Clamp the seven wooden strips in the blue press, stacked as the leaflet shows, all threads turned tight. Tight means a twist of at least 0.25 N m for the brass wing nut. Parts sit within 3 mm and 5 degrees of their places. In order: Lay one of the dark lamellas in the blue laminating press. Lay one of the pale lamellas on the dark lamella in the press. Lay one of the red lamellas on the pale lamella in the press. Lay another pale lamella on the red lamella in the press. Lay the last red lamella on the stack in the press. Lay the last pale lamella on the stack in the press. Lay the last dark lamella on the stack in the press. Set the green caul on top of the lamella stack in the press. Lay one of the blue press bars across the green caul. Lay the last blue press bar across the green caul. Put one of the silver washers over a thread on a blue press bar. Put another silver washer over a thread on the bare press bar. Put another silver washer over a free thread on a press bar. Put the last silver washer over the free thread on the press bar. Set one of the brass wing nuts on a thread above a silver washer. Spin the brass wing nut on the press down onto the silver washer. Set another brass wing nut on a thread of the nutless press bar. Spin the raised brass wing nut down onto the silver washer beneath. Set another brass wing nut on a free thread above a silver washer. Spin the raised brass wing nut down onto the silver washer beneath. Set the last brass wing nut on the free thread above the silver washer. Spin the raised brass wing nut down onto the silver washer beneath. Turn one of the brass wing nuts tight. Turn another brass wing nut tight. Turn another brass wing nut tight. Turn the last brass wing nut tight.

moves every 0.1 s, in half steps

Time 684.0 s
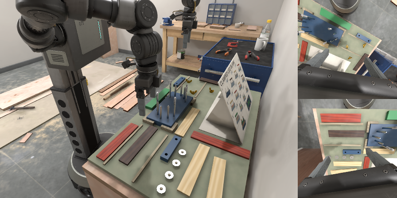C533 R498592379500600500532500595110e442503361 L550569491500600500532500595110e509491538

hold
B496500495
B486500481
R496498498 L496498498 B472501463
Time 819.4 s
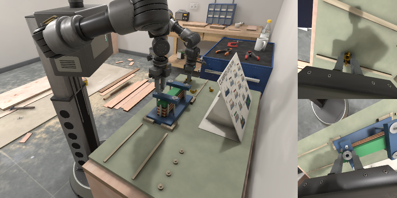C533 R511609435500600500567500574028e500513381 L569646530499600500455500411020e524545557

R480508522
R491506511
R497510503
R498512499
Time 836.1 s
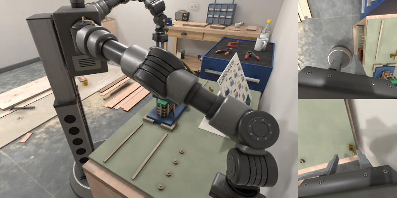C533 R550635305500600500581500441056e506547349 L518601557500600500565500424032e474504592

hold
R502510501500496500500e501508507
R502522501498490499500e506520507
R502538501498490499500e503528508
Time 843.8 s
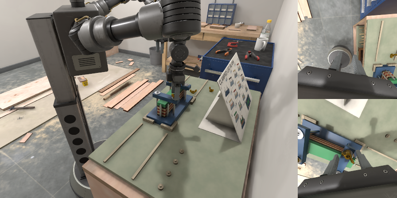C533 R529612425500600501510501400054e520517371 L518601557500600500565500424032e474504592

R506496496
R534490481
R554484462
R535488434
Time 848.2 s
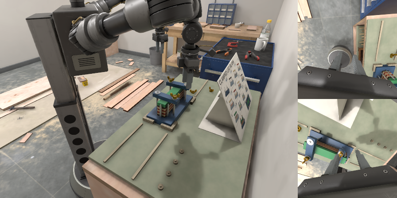C533 R539591415500600500510500400050e511508363 L518601557500600500565500424032e474504592

hold
hold
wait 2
B500500497
B500500490
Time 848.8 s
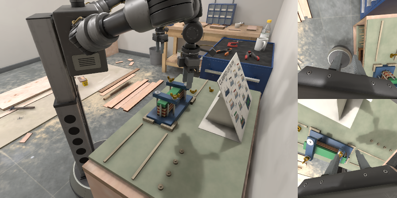C533 R539591415500600500510500400050e511508363 L518601557500600500565500424032e474504592

B500500478
R499500497 B500500465
L502498496 B500500454
R498500495 L502498494 B500500444
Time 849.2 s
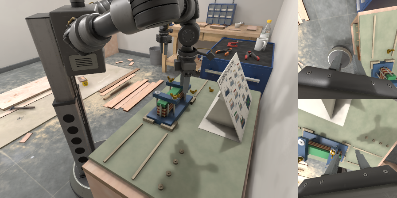C533 R533591403500600500501500400050e500508354 L525601547500600500558500419032e485504585

B500500436
L499500497 B500500429
R498500499 B500500423
B500500420
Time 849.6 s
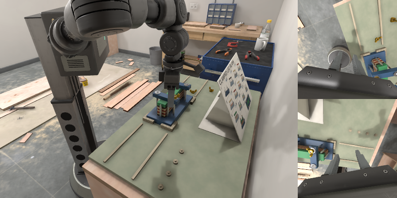C533 R516591379500600500481500402050e474508337 L537601521500600500541500409032e505504567

B500500419
B500500418
B500500420
B500500425
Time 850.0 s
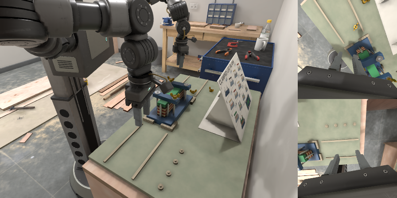C533 R490591355500600500458500409050e439508324 L544601488500600500518500402032e524504540

B500500431
B500500438
B500500446
B500500457
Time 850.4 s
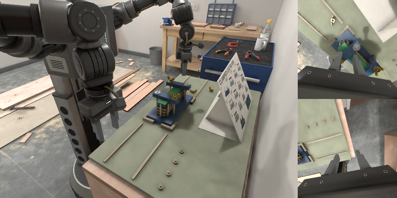C533 R466591341500600500442500418050e411508321 L544601462500600500500500400032e534504517

R501498503 L501500503 B500500468
R503498503 B500500480
L502500505 B500500491
R506500502
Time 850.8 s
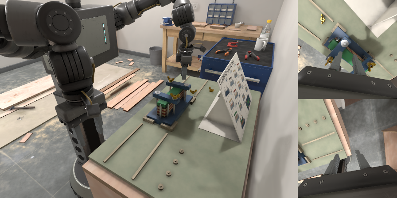C533 R457591338500600500437500422050e401508321 L543601453500600500493500400032e537504509

R504500502
hold
hold
hold
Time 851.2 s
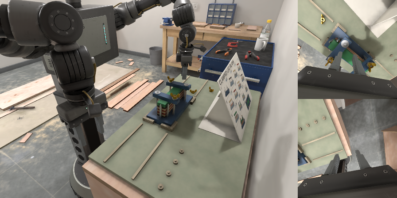C533 R458591338500600500437500422050e401508321 L543601454500600500493500400032e537504509

L523504518500478500500
L550508537500452500500
L575514559500428500500
L587516568500416500500
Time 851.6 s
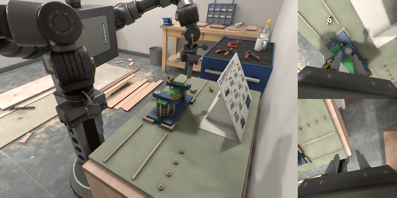C533 R458591338500600500437500422050e401508321 L551602460500600500521500402032e539507515

L595518573500408500500
L594518571500408500500e511528541
L594522573500408500500
L594526571501408498500
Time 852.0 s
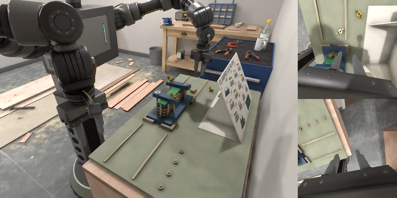C533 R458591338500600500437500422050e402508321 L570606474500600500575500434032e541513524

L595536573501408498500
L594544571500410500500
L589560567500414500500
L582578559501422498500
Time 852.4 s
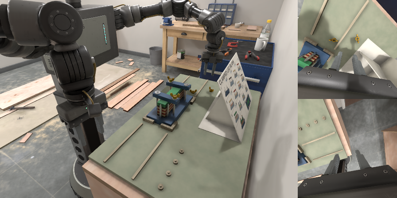C533 R458591338500600500437500422050e401508321 L589615488499600499600501491032e544525525

L560592544501442498500
L541594527501464498500
L520576515501482498500
L507548503501494498500
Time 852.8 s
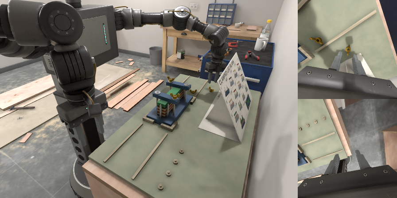C533 R458591338500600500437500422050e401508321 L598630495499600500598501521032e545541519

L501522498
hold
hold
hold
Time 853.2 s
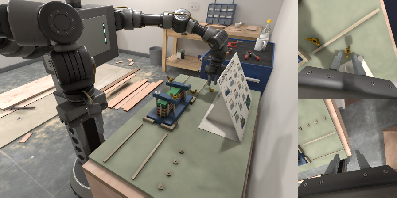C533 R458591338500600500437500422050e402508321 L598635495500600500597500522032e545543518

hold
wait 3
L501500498
hold
hold
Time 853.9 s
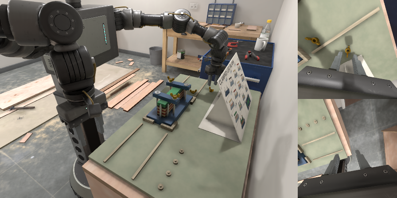C533 R458591338500600500437500422050e402508321 L599635495500600500598500522032e545543518

hold
L500510500500496500500
L502522501500492500500
L502538501500490500500
L502546501500492500500
